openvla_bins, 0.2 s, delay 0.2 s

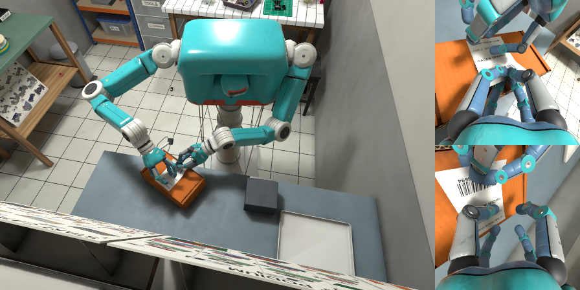R -188 122 947, 48 80 36, -15 48 -87, 40, tips 0 -26 123, 26 0 123, 0 27 123, -27 0 123. L -151 78 997, -83 48 27, -55 -70 -46, 1, tips 0 7 124, 8 0 123, 0 -8 124, -7 0 124. Base. Camera 1747, -2 -54 -84

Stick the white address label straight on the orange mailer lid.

128 130 131 128 128 128 81 128 128 128 128 128 128 128 128 128 128 128 128 128 128 128 128 128 128 0 128 128 128 128 128 128 128 128 128 128 128 128 128 128 128
